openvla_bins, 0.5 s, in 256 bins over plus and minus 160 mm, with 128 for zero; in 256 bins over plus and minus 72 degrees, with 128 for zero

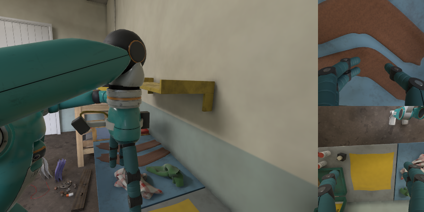R -67 143 299, -4 98 19, -42 -18 89, 126, tips 0 -75 146, 12 74 147, -12 74 147. L -171 195 867, 0 98 18, -93 7 -36, 49, tips 0 36 146, 12 -29 147, -12 -29 147. Base. Camera 427, 4 -98 -18

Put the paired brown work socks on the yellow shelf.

128 128 128 128 128 128 255 128 128 128 128 128 128 128 128 128 135 135 150 127 151 136 67 128 126 128 128 127 128 128 127 128 128 128 128
